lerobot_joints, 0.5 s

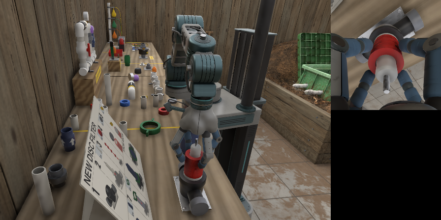R joints 1 -76 38 71 0 71 -105, 347 455 151, 0 0 -100, -100 0 0, 64, tips 0 -41 157, 41 0 157, 0 42 158, -41 0 157. Torso joints 578. Base. Camera 629 946 558, -31 -85 -43, -94 33 4
{"j1.pos": 0.5, "j2.pos": -75.7, "j3.pos": 37.9, "j4.pos": 71.4, "j5.pos": 0.2, "j6.pos": 70.6, "j7.pos": -104.8, "grip.pos": 40, "thumb_x.pos": 0.0, "thumb_y.pos": -41.3, "thumb_z.pos": 157.4, "index_x.pos": 41.2, "index_y.pos": 0.0, "index_z.pos": 157.4, "middle_x.pos": 0.0, "middle_y.pos": 42.0, "middle_z.pos": 157.8, "ring_x.pos": -41.3, "ring_y.pos": 0.0, "ring_z.pos": 157.4, "t1.pos": 577.6, "forward.pos": 0.0, "left.pos": 0.0, "turn_left.pos": 0.0}

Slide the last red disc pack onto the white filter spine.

{"j1.pos": -3.5, "j2.pos": -71.1, "j3.pos": 34.3, "j4.pos": 66.6, "j5.pos": 0.4, "j6.pos": 79.2, "j7.pos": -105.4, "grip.pos": 40, "thumb_x.pos": 0.0, "thumb_y.pos": -41.4, "thumb_z.pos": 157.3, "index_x.pos": 40.8, "index_y.pos": 0.0, "index_z.pos": 157.2, "middle_x.pos": 0.0, "middle_y.pos": 42.1, "middle_z.pos": 157.8, "ring_x.pos": -41.1, "ring_y.pos": 0.0, "ring_z.pos": 157.3, "t1.pos": 577.5, "forward.pos": 0.0, "left.pos": 0.0, "turn_left.pos": 0.0}
